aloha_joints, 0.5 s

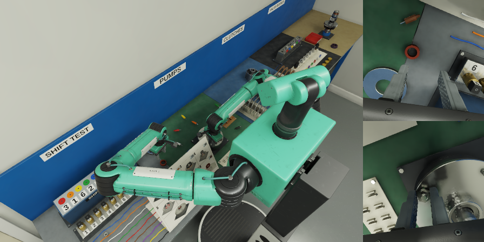R joints 64 34 -102 115 -122 77 5, 414 -98 77, 0 0 -100, 99 -13 0, 19. L joints 88 42 -114 108 -100 67 -99, 527 200 160, 0 1 -100, -22 98 1, 45. Torso joints 837. Base. Camera -68 572 1273, 47 -42 -77, -69 -73 -2
[1.536, 0.739, -1.982, 1.889, -1.748, 1.172, -1.731, 0.41, 1.113, 0.588, -1.777, 2.010, -2.132, 1.340, 0.085, 0.17, 0.837, 0.000, 0.000, 0.000]

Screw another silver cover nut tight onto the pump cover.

[1.536, 0.740, -1.982, 1.888, -1.748, 1.172, -1.731, 0.41, 0.973, 0.599, -1.615, 2.004, -2.187, 1.446, 0.940, 0.00, 0.837, 0.000, 0.000, 0.000]
